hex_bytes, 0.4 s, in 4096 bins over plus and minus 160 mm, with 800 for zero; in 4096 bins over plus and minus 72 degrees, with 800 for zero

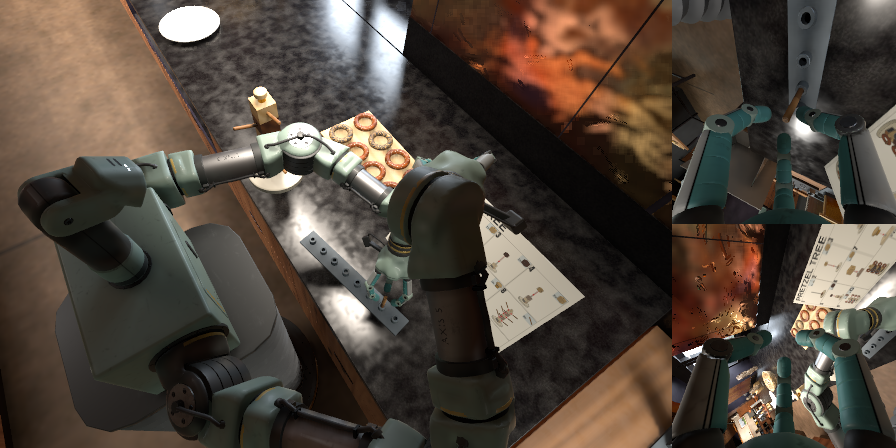R 189 460 350, 37 64 67, -74 64 -20, 33, tips 0 -25 146, 21 12 147, -21 13 147. L 131 880 302, -11 91 -40, 25 42 87, 34, tips 0 25 146, 22 -13 146, -22 -13 147. Base. Camera 1888, 1 87 50, 100 -1 0

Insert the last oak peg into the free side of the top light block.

800800800800800800C4B800800800800800800800800800800840892804805801C30800800800800800800800800800800800800
